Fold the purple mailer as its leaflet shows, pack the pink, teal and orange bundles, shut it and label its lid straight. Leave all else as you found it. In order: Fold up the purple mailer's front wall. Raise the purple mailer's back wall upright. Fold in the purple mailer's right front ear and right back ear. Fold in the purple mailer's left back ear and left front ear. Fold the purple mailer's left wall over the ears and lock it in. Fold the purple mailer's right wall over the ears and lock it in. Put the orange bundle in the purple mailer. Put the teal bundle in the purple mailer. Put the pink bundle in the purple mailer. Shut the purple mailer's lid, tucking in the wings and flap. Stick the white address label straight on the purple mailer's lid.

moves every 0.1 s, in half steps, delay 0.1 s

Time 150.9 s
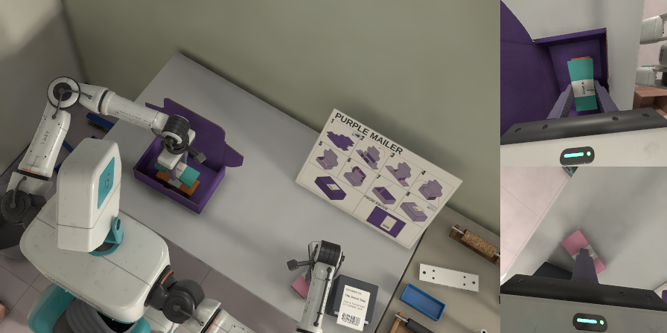C565 R579918348501600500497500600000e554863278 L477906426499600501451500413050e406833446

R500472500500460500500 L499566502
R500480500500450500500 L499544502
R500482500499444502500e504502506 L500524500e498508504
R500482500499444502500 L500510500e497498501
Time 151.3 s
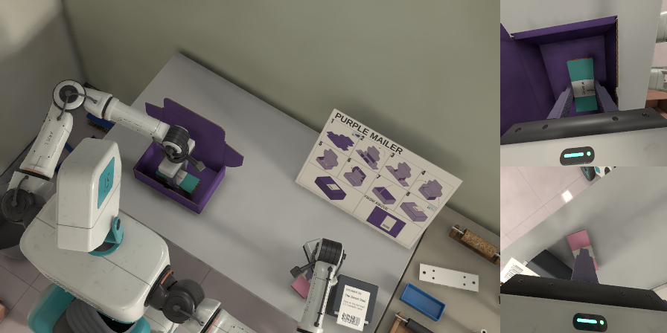C565 R579912348501600500464500593000e554862278 L477918426499600501451500413050e407840448

R502482501500444500500 Le497500501
R500486500500448500500 L500502500
R500490500500468500500
hold
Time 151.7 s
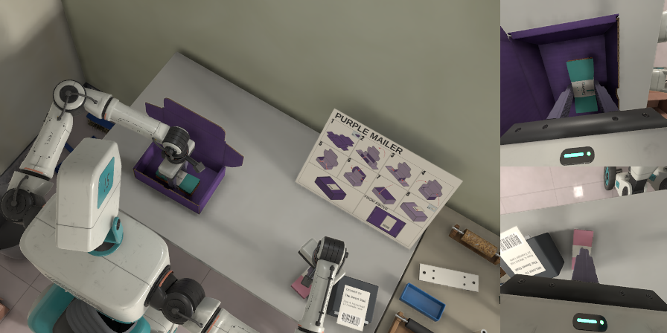C565 R579909348500600500431500572000e555862279 L477919427500600501451500413050e407840448

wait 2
R500500500500500500540 L500500500500500500524
R500500500500500500540
R500500500500500500540
R500500500500500500540
R500500500500500500540
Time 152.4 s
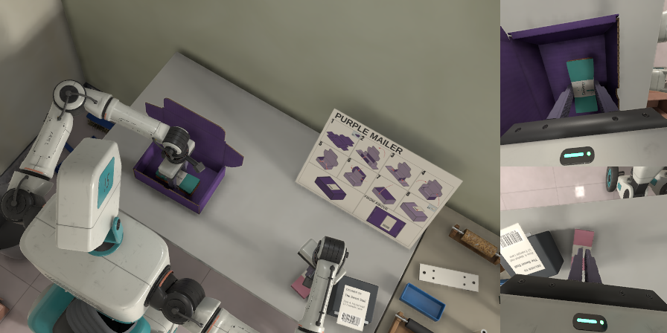C565 R579908348500600500429500571017e555862279 L477919426500600501451500413056e407840448

R500500500500500500540
R500500500500500500528
hold
hold
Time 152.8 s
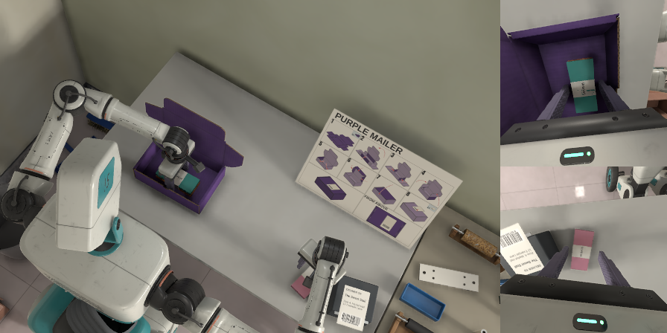C565 R579908348500600500429500571074e555862279 L477919427500600501451500413074e407840448

hold
R505512504 L500482500
R514534509 L500448500
R516548508 L499426502
R513546504 L500420500
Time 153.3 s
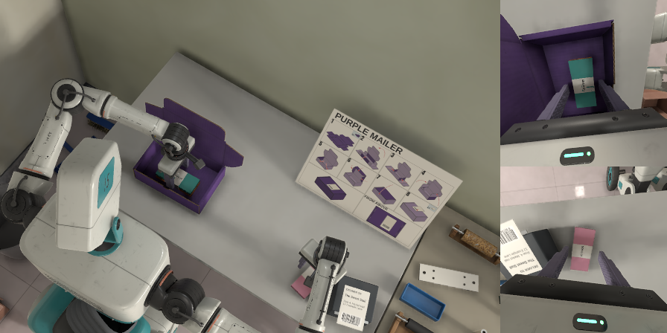C565 R581913349500600500429500571074e555862280 L477912427500600501451501413074e406838448

R507540503 L500430500
R502538501 L500450500
R500528500 L500472500
hold
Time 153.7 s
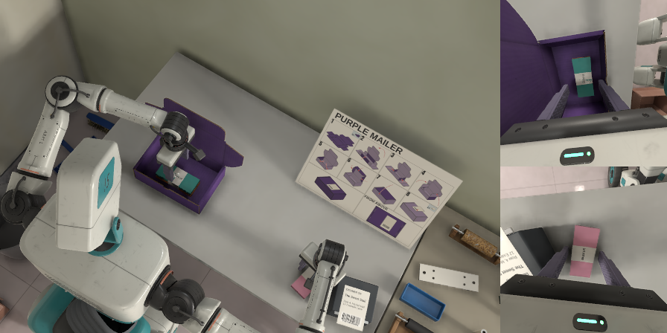C565 R582922349500600500429500571074e555862280 L477898427500600501451500413074e405831446

hold
hold
R500500500500498500476
hold
hold
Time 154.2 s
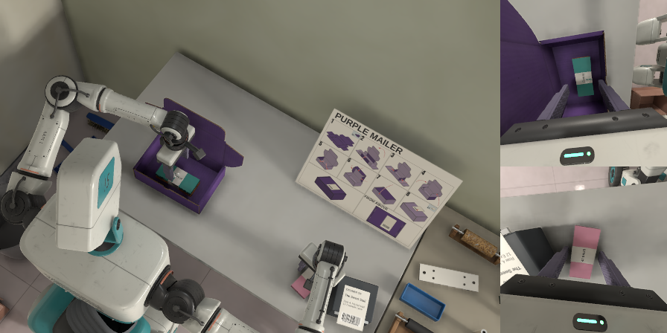C565 R582923349500600500429500570074e555862280 L477898427500600501451500413074e405831446

hold
hold
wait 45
R500486500
R500460500
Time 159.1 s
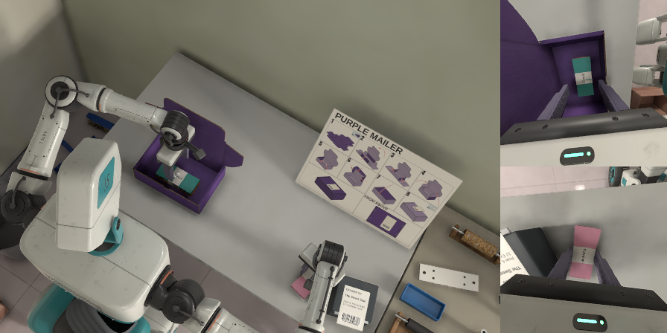C565 R582923349500600500429500570050e555862280 L477898427500600501451500413074e405831446

R501430503
R502404501
R500416500
R498460499
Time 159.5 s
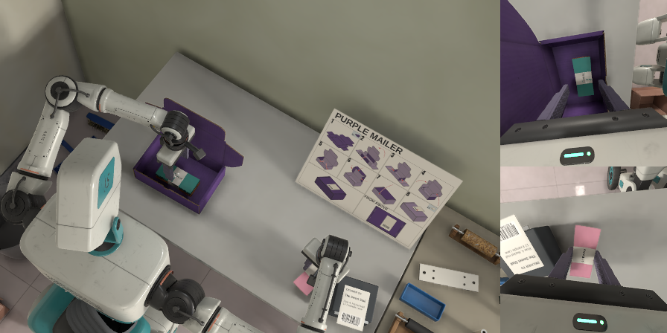C565 R582908350500600500429500570050e556860281 L477898427500600501451500413074e405831446

hold
hold
hold
hold
R499500502 L454490522497498492500
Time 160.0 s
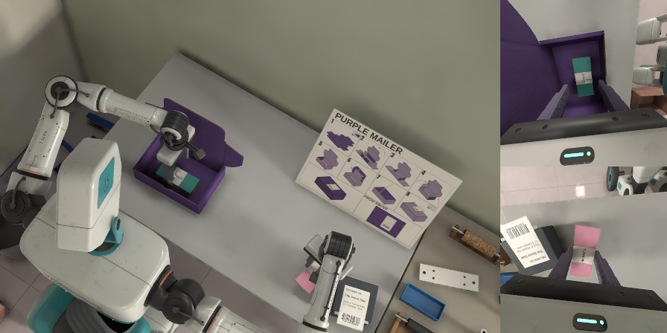C565 R582903349500600500429500570050e556859282 L477898427500600501451500413074e405831446

R496498505500502500500 L410482543494496484500e368502529
R477492515501510498500 L399480547492494471500
R460492527501516498500 L408482542487492463500
R439490544500524500500 L412482544485492457500
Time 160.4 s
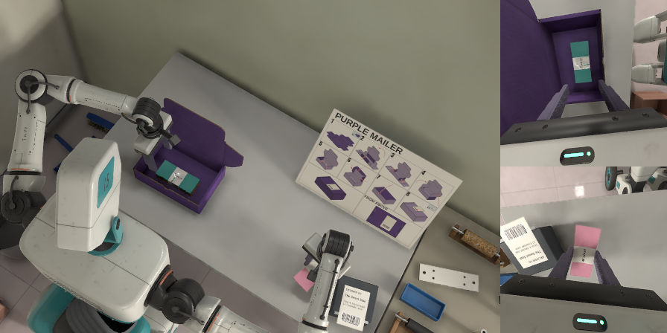C565 R580903351501600500431500573050e557858283 L462895434513599497454504411074e380833450

R418486558500534500500 L411482546484492455500
R407486564499538502500e516460545 L416478555483490452500
R403486566499540502500e516446554 L423474567482490451500
R402484568500542500500 L441470580480492450500
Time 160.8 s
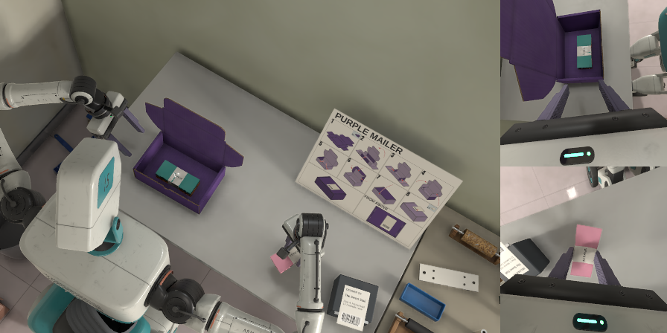C565 R563900363501600500450501587050e560852290 L443890444547587489462508408074e339848441

R400484569502542501500 L458468591480492450500
R400484569501540503500 L489468595480492450500
R402484570501540503500e497436589 L522472591479494447500
R403484571502542501500e486434593 L550478584479496447500
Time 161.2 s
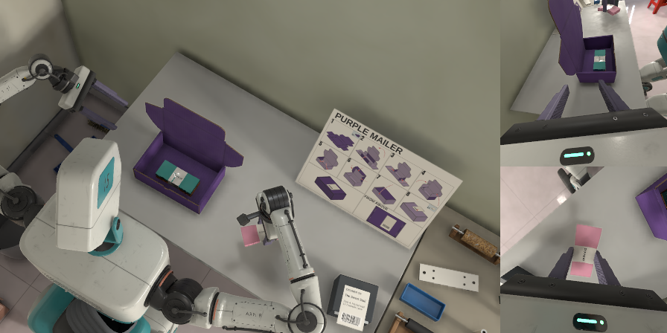C565 R541897378501600499479501598050e562839307 L434883463578560481471507404074e325856429

R402482570502542501500e477438598 L566482579480494450500
R401482572501540503500e467442600 L564486565483494458500
R401484572501540503500e458446600 L552490550486496469500e547520536
R401482572502542501500e448450597 L533492529492498480500
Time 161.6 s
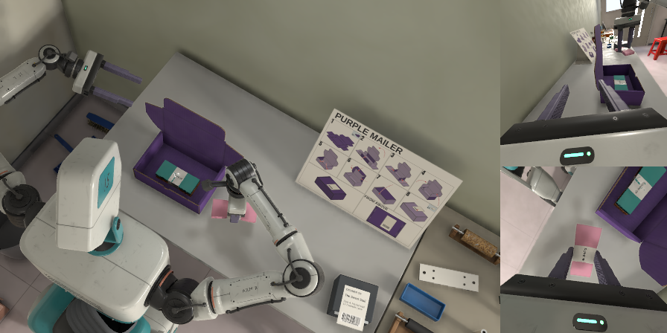C565 R519893393501600499510501599050e556825329 L446879481594524477476501403074e334862438

R401482572502542501500e439456593 L515496510
R402486573502538501500e434466590 L505498503499500497500
R405490576502532501500e429474588 L503498499
R412504580503520504500e428488585
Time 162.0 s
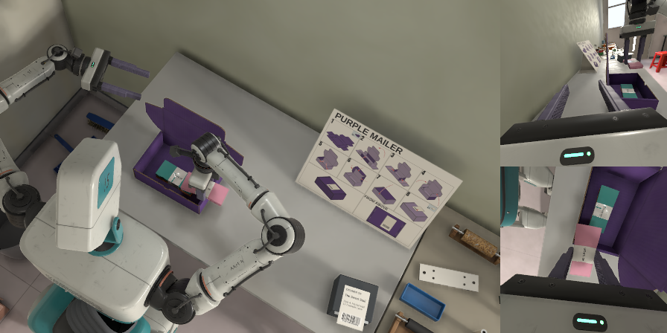C565 R497890408501600499540501592050e542815351 L450878485596514477477500403074e339863441

R422518578502510501500e432506580
R443542563502504501500e448520566
R466564542e473528547
R488580521e493532532
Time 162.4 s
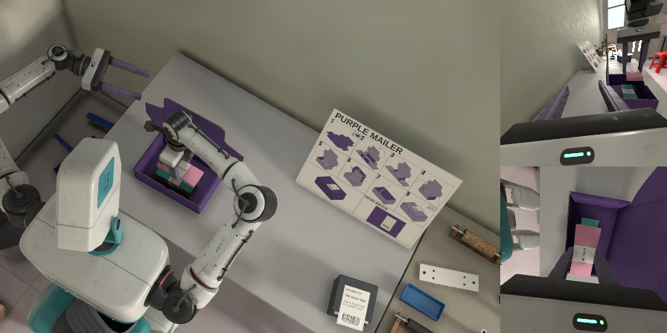C565 R479894424501600498549501587050e527815369 L451878485596514477477500403074e339863441

R497586507e502534523
R499574502e504528515
R502552501
R502528501
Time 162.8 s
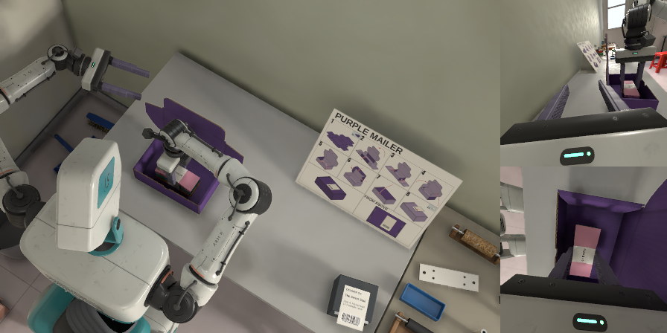C565 R477912426500600499549501587050e526822375 L451878485596514477477500403074e339863441

R500512500
hold
hold
R500500500500500500524
hold
